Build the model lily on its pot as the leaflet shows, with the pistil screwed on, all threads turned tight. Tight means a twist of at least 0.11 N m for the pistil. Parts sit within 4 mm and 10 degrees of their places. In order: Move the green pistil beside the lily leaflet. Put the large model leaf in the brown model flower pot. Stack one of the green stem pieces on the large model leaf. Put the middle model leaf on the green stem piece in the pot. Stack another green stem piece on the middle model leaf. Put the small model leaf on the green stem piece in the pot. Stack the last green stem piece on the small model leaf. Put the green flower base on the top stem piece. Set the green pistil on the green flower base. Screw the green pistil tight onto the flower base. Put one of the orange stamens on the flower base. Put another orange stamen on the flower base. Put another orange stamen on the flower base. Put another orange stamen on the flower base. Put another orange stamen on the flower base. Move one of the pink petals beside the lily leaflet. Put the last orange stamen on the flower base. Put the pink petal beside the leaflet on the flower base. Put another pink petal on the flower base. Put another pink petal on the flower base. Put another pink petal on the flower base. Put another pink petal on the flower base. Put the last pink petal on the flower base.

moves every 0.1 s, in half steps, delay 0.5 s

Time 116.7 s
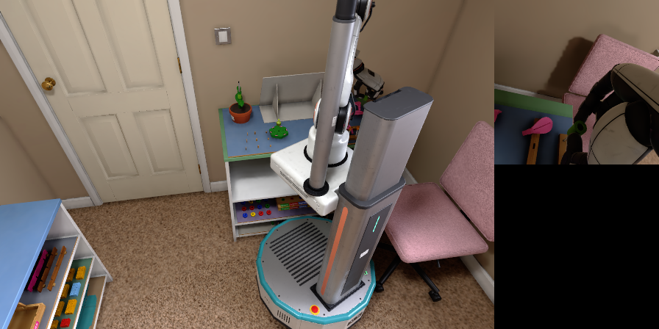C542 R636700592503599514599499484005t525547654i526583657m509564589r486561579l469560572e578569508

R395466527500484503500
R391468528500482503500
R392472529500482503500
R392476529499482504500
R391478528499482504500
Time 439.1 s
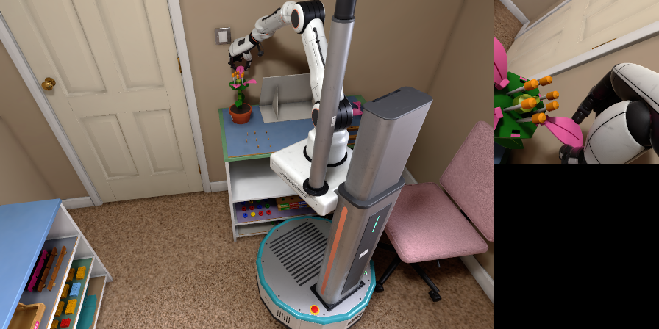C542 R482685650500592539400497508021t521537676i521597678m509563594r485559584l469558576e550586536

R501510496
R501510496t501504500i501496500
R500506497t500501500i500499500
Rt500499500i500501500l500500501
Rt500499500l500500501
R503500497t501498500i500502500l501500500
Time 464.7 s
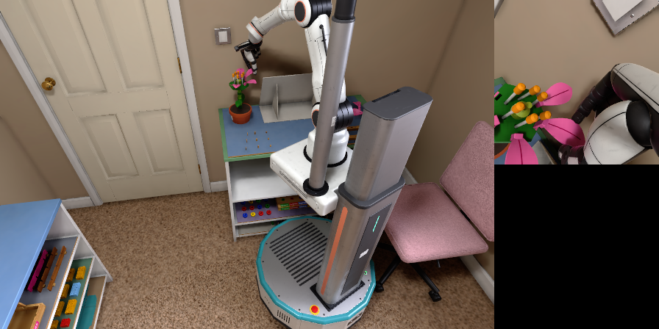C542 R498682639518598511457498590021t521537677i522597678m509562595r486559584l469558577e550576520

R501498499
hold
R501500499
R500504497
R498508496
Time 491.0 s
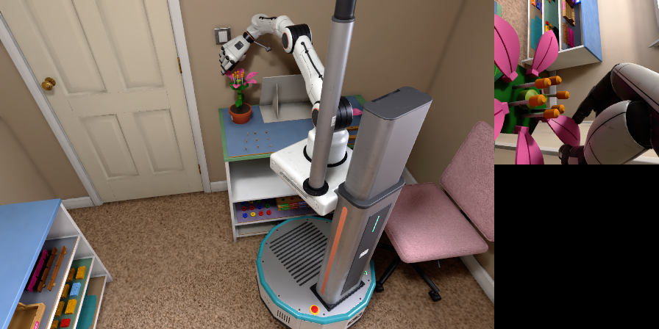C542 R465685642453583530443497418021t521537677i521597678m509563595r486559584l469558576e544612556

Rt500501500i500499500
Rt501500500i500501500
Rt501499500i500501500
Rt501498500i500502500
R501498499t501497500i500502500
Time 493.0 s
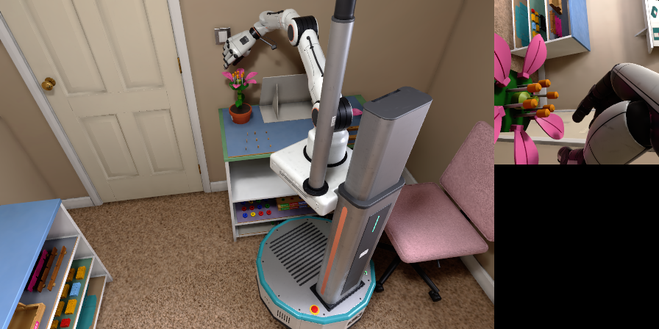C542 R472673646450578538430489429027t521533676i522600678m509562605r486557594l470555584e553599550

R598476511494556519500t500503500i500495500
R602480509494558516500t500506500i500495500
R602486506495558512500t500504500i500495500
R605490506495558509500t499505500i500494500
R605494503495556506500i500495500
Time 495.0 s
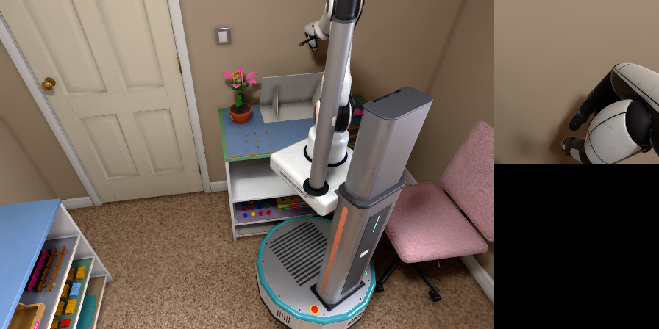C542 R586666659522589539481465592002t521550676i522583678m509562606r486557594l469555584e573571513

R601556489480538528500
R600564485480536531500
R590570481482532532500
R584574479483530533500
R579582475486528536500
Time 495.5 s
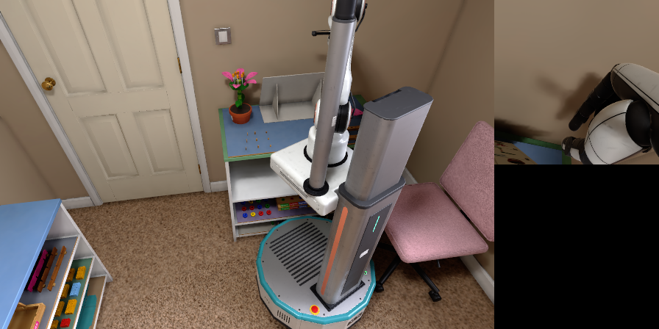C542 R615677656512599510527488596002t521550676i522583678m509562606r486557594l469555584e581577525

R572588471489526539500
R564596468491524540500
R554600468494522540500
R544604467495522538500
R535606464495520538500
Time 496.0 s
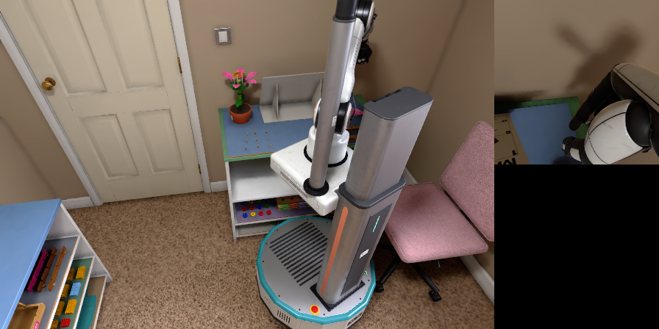C542 R636695651483598492553516583002t521550676i522583678m509562606r486557594l469555584e594589537

R523592469497516533500
R513574474498514526500
R505536486501508514500
R501512493
hold
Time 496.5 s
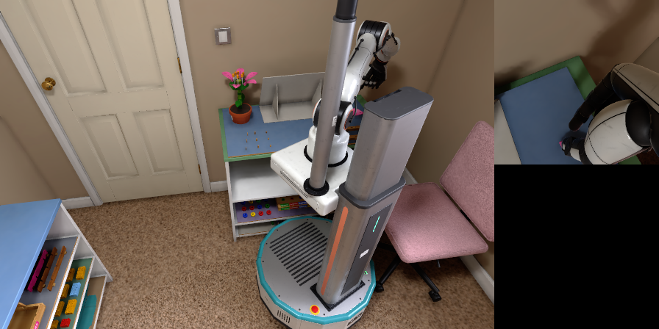C542 R651724642442581491558548566002t521550676i522583678m509562606r486557594l469555584e618616546

hold
hold
hold
R497498500
hold
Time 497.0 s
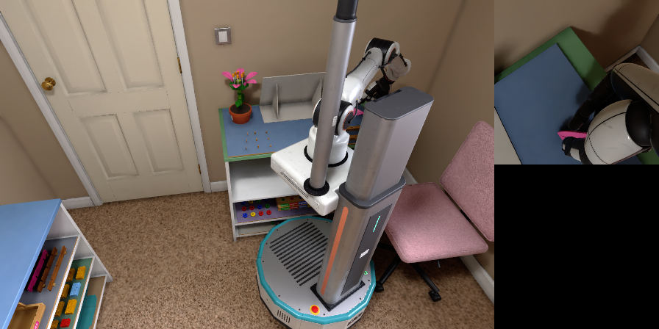C542 R653736638429570496554558561002t521550676i522583678m509562606r486557594l469555584e624625546

hold
hold
R498508496
R498518496
R498522496500502500500
R499518499
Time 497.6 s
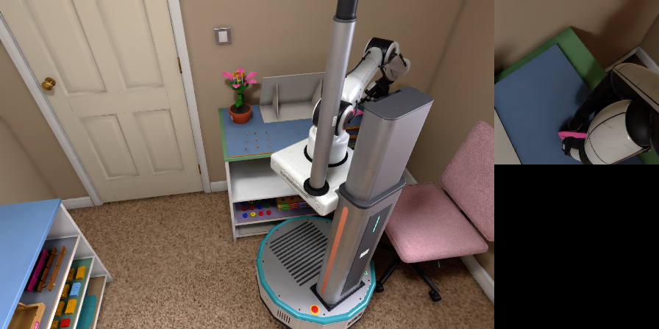C542 R653737638429570496554558561002t521550676i522583678m509562606r486557594l469555584e624625546

R497526497
R499534499
R500530497
R500520500
R503508503
R502504504
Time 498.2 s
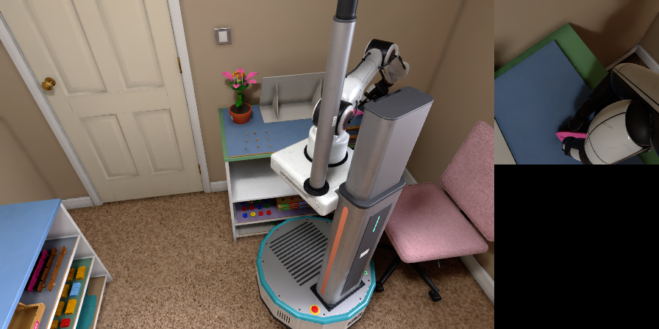C542 R653742638429570496554558560002t521550676i522583678m509562606r486557594l469555584e624628547

R500500506
R502498507
R503496508
R502500507
R502500507
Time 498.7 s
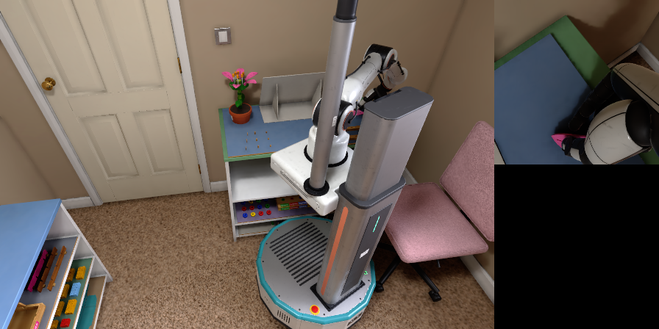C542 R653748638429570496554558560002t521550676i522583678m509562606r486557594l469555584e625632547

R502500507
R503500506
R502502504
R502504504
R502504504
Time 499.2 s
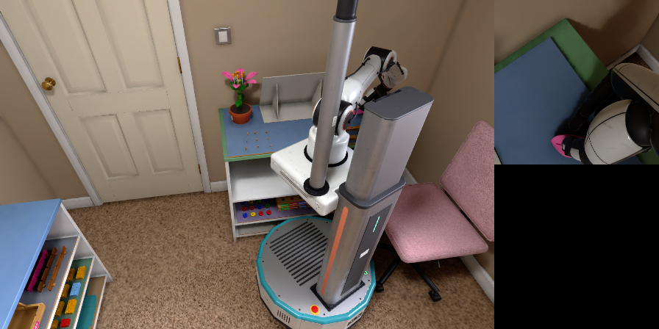C542 R654748640429570496554558560002t521550676i522583678m509562606r486557594l469555584e625636548

R501502501
hold
hold
R499498499t499497500i499503500
hold
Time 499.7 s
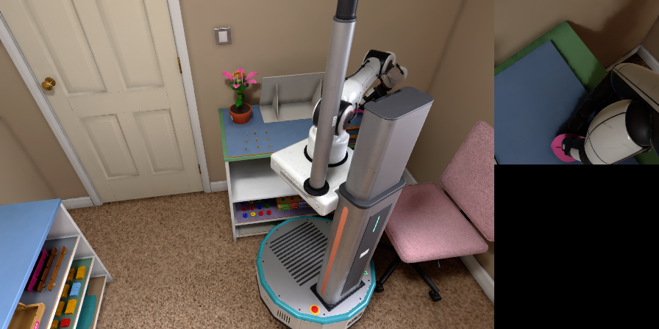C542 R655749642429570496554558560002t522549676i522583678m509562606r486557594l469555584e626639549

R499496501t499492500i499507500
R500492503t499492500m500500499
R500490503t500495500
R502486504t501500500
R500472506t501497500i500505500
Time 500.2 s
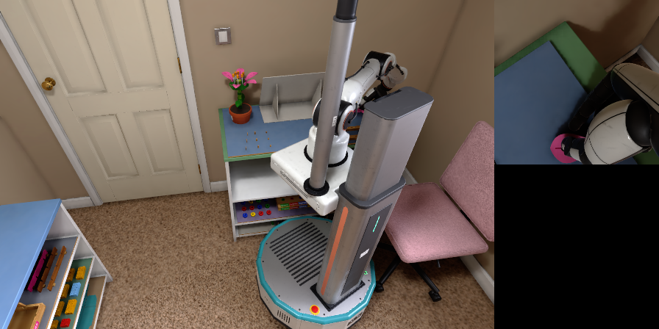C542 R655749642429570496555558560003t522549677i522584678m509562606r486557594l469555584e626639549

R499458504500498497500t501499500i500503500
R488456484497492489500t500494500i500508500
R477458463493486481500t500490500i500512500
R469458451489480474500t500490500
R466456448487476467500i499506500
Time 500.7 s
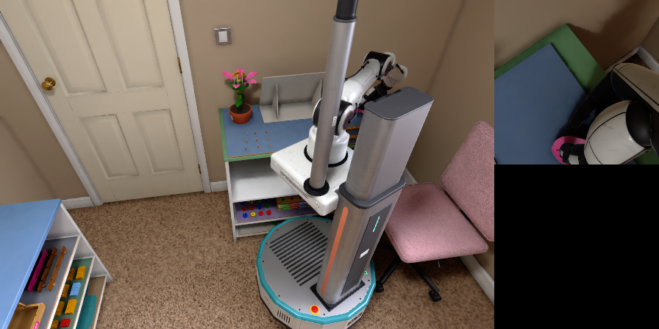C542 R655747644429570496555558560014t521541677i522590678m509562606r486557594l469555584e625639549

R463458448488472462500
R461460448488470460500
R459464450489470455500
R458466454491468454500
R461478465494468456500
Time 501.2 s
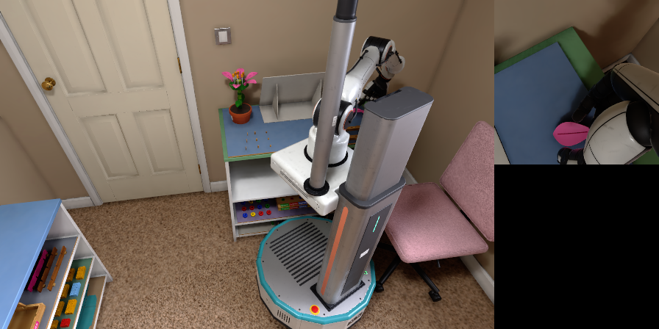C542 R651737636442580485557552564032t521530677i522604678m509562605r486557594l469555584e617615546

R466490480495470458500
R476504503498474460500
R490514523500476467500
R499520531501478472500
R502520531504482474500
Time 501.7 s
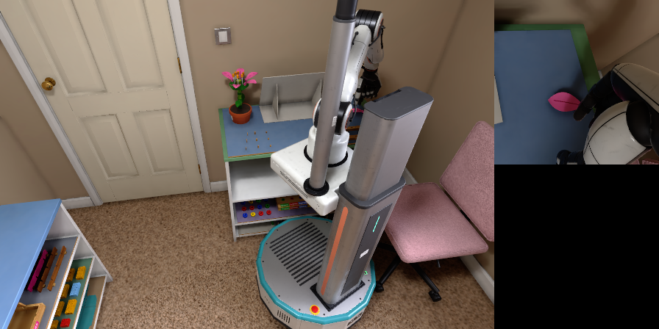C542 R644727622484594469555534576034t522528677i521605678m509562605r486557594l469555584e599592539

R503518530506484476500
R506520532506482476500
R509522535506484476500
R510520536506486478500
R510518533508486483500
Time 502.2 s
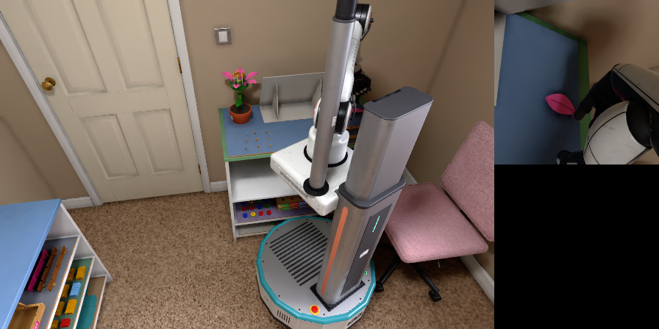C542 R642730626521593470545518587034t522528677i521605678m509562605r486557594l469555584e592592542

R508516526508490485500
R505508515505494491500
R500502506
R500498500
hold
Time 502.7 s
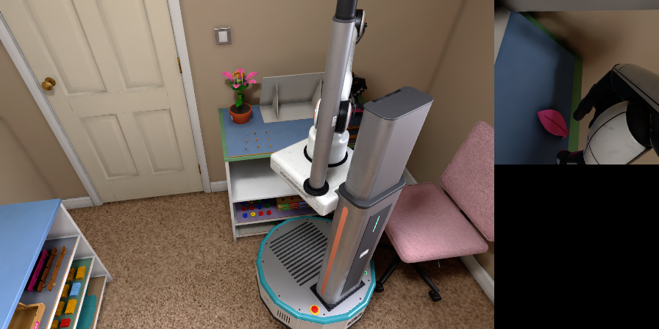C542 R646736635543588479534506594034t522528677i521605678m509562605r486557594l469555584e590599549

hold
hold
hold
R501496496
hold
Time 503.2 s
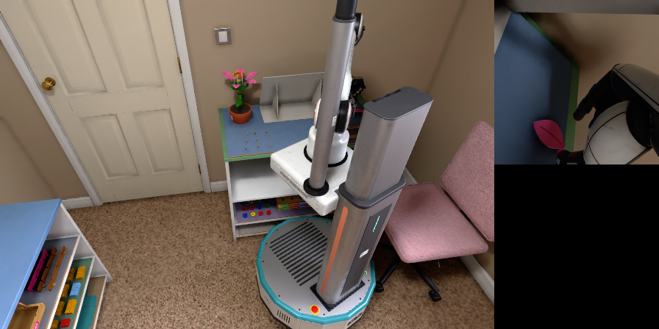C542 R647737639548586483531502595034t522528677i521605678m509562605r486557594l469555584e590601550

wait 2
R499520499500498500500
R499542501
R500548500500498500500
R499538501501498499500
R499528499
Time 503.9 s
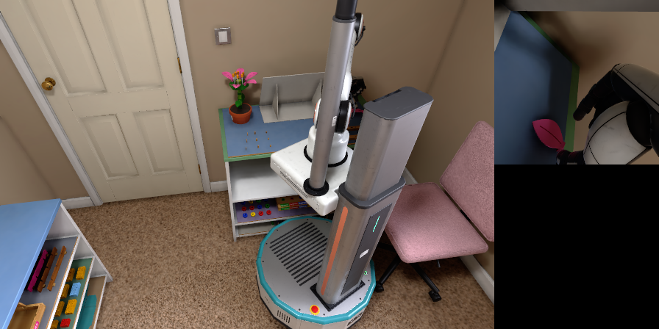C542 R647737639548586483531502595034t522528677i521605678m509562605r486557594l469555584e591601550

R497522497
hold
R500502497
hold
Rt500505500i500497500
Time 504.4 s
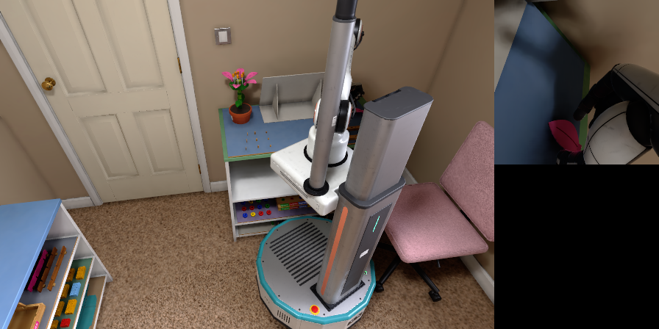C542 R647748639548586483529502596034t522528677i521605678m509562605r486557594l469555584e592608555

Rt500507500i500494500
hold
Rt500504500i500494500
Rt500504500i500494500
Ri500494500
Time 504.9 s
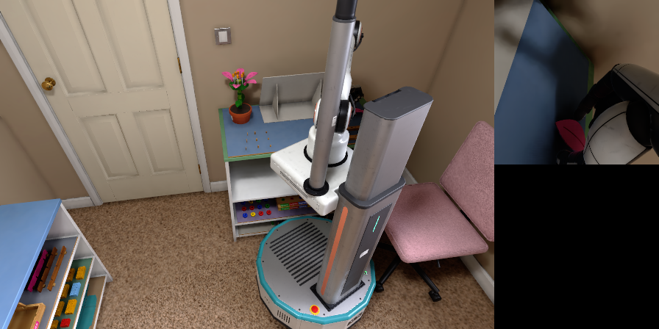C542 R647750639549586484529502596032t522529677i521604678m509562605r486557594l469555584e592609555

Rt500501499i500497499r500500499
Rt500502499i500497499m500500497r500501497l501501498
R499494499t500505499i500495499m500500496r500500496l501501497
R499484499i500496499m500500495r500500496l501501496
R499472499m500500496r500501496
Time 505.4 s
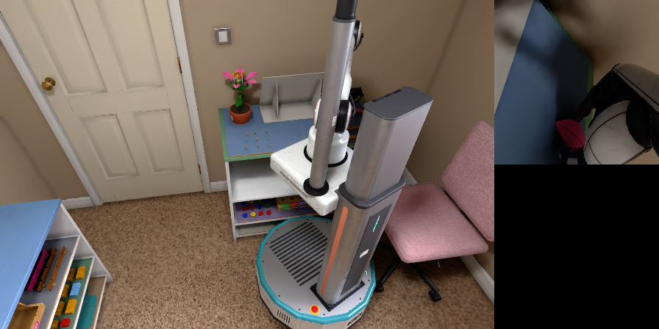C542 R647750639548586484529502596022t522536677i521597679m509562605r486557594l469555584e592609555

R500462497
R500460497
R501474499
R499490499
hold
hold
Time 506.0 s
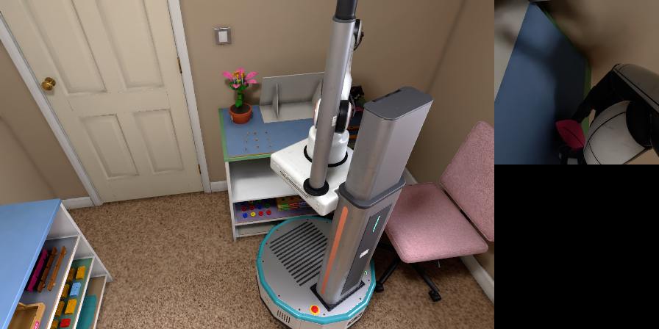C542 R647746639549586484529502596022t522536677i521596678m509562599r486558588l470557580e592606553

R499458486
R497416473
R490390467
R484396464
R476394464
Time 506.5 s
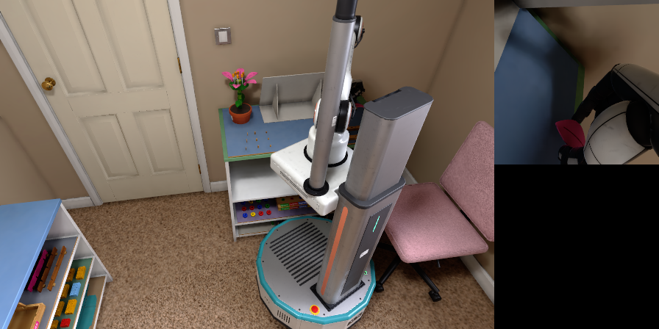C542 R647742639549586484529502596022t522536677i521596678m509562599r486558588l470557580e591604552

R468398463
R457398464
R449400464
R439406463497498503500
R432412465497496506500
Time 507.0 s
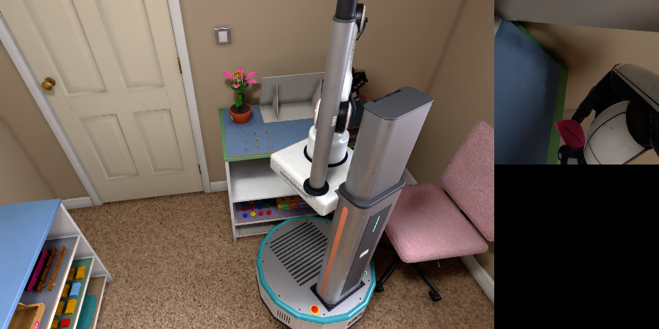C542 R645719633549586485529500596022t522536677i521596678m509562599r486558588l470557580e586586536

R428416467499494507500
R422420467499492507500
R416428470499490510500
R412434472499490510500
R409440472499490510500
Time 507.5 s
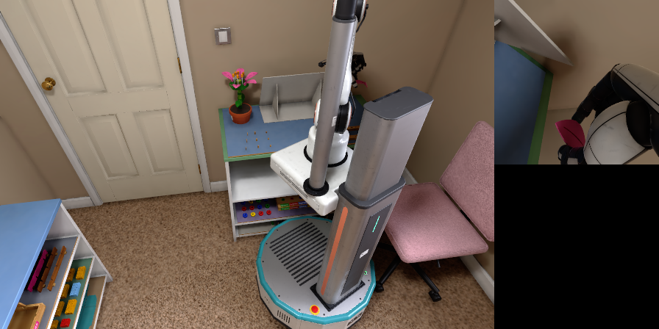C542 R633695625549586486528500596022t522536677i521596678m509562599r486558588l470557580e579574520

R404442475499488513500
R403450477498488514500
R398452478498486514500
R394458480499486516500
R396462481501486514500
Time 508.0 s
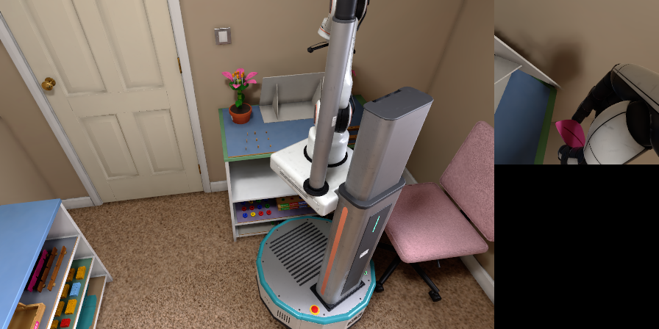C542 R609673617544589492518500598022t522536677i521596678m509562599r486558588l470557580e571566494

R397468483498486514500
R392470483498486514500
R389474486499484516500
R389476489498484517500
R392482491497484516500
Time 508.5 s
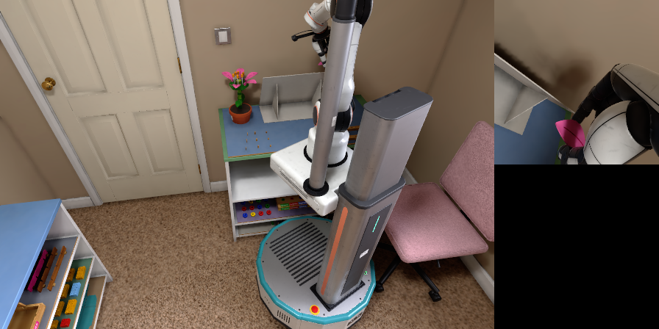C542 R582660611535594498506500600022t522536677i521596678m509562599r486558588l470557580e570565480

R388486493497484516500
R389492494498484514500
R389494494498484514500
R392498497497486516500
R390502500497486516500
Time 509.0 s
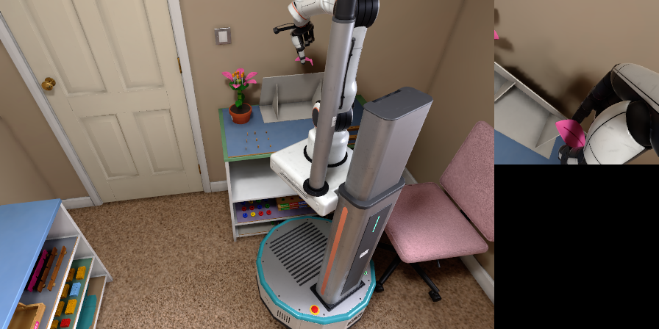C542 R552653608524597502492500600022t522536677i521596678m509562599r486558588l470557580e571565476

R388506504498486514500
R390510506498486514500
R391514507498486514500
R391520510496486513500
R395526515496488513500
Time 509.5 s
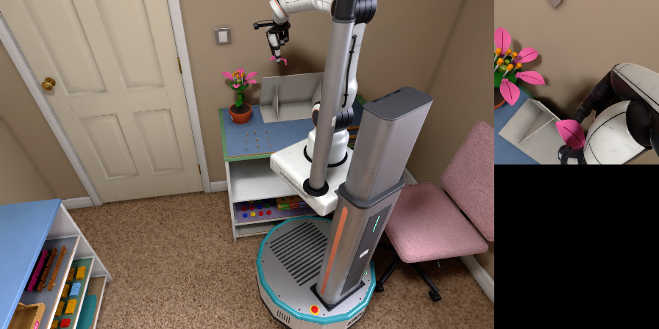C542 R525652606514599502479501598022t522536677i521596678m509562599r486558588l470557580e570565481

R396532519498490511500
R401542526499490510500
R405550530499492510500
R421560539
R436566544
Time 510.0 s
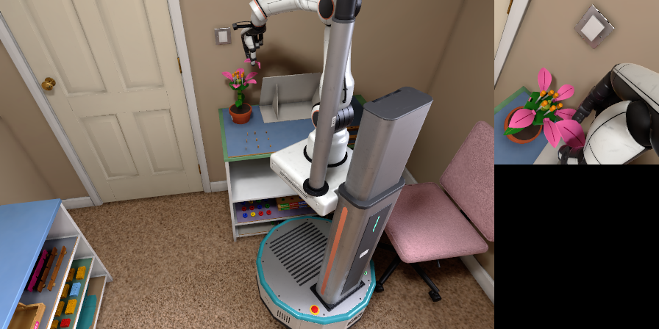C542 R491656608504600500466501594022t522536677i521596678m509562599r486558588l470557580e560566496

R457562542
R478550534
R494526519
hold
R501496501503500503500
